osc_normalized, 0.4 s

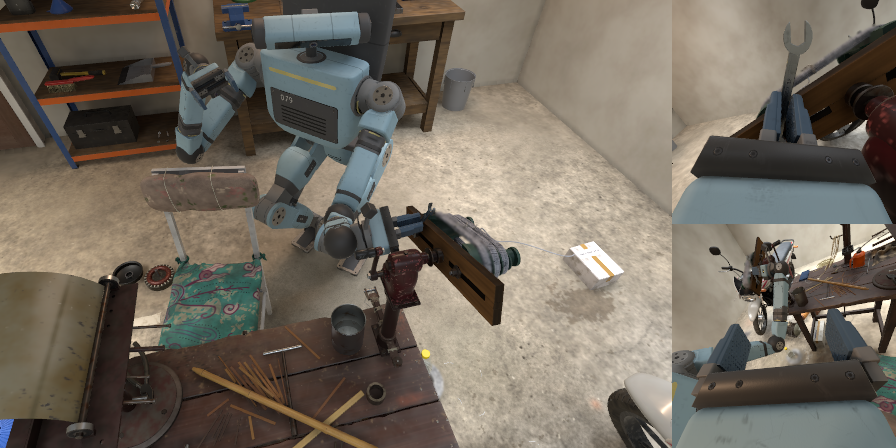R 452 -60 1173, 44 90 -7, 86 -44 -27, 94. L 555 606 1102, -61 76 24, 66 65 -37, 11. Camera 1159 766 1731, -59 -36 -73, -52 85 0

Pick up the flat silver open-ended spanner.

[0.000, 0.000, 0.000, 0.000, 0.000, 0.000, -1.00, 0.000, 0.002, -0.006, 0.000, 0.000, 0.000, 0.54]
